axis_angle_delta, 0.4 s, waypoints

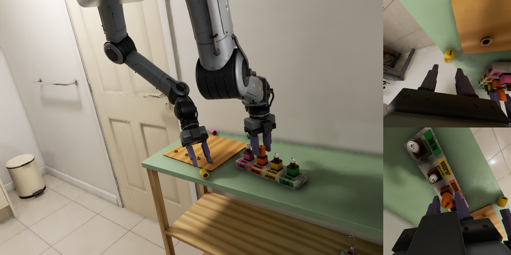R 365 -13 85, 0 0 -100, -99 12 0, 38. L 188 104 62, -14 -63 -77, 98 -21 -1, 43. Base. Camera -231 -683 538, 42 83 -36, 86 -50 -14

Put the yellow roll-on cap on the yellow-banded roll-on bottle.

right position: 0.1 0.1 0.1; rotation: 0.00 0.00 1.00 5.6
left position: 0.0 -0.1 -0.9; rotation: -0.01 -0.01 -1.00 0.5
base: 0.0 0.0 0.0
